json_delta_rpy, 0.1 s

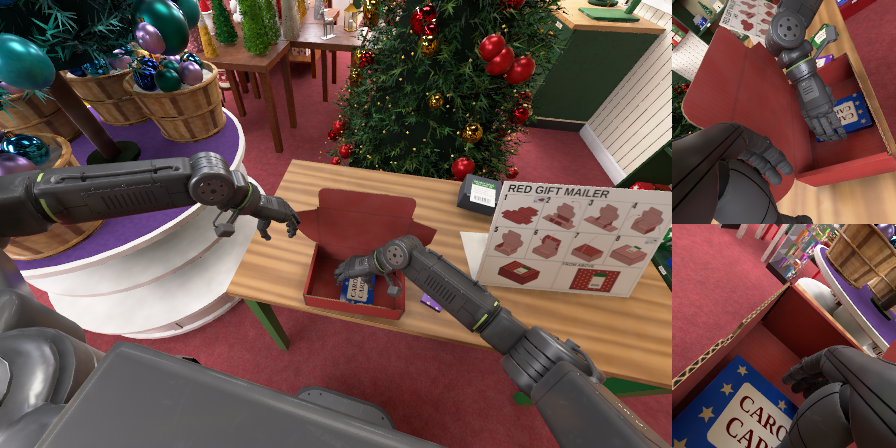R 432 50 31, 0 0 -100, -8 100 0, 79, tips 13 -7 104, 17 84 105, 4 84 105, -11 85 102, -23 85 88. L 417 234 218, -1 10 -100, -54 84 9, 37, tips 13 -15 105, 18 -64 105, 3 -64 105, -10 -65 102, -23 -67 92. Base. Head 15 52. Camera 125 22 683, 60 16 -78, 26 -97 0

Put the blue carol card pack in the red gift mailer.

{"right": {"position": {"x": 0.5, "y": -1.6, "z": -0.1}, "rotation": {"roll": -0.1, "pitch": 0.0, "yaw": 1.0}, "grip": 1.00, "thumb": {"thumb_x": 0.1, "thumb_y": -5.2, "thumb_z": -2.6}, "index": {"index_x": 0.0, "index_y": 6.1, "index_z": -3.0}, "middle": {"middle_x": 0.0, "middle_y": 5.0, "middle_z": -2.0}, "ring": {"ring_x": 0.0, "ring_y": 6.0, "ring_z": -2.0}, "little": {"little_x": 0.0, "little_y": 3.0, "little_z": -2.0}}, "left": {"position": {"x": 0.3, "y": -0.1, "z": -0.1}}}
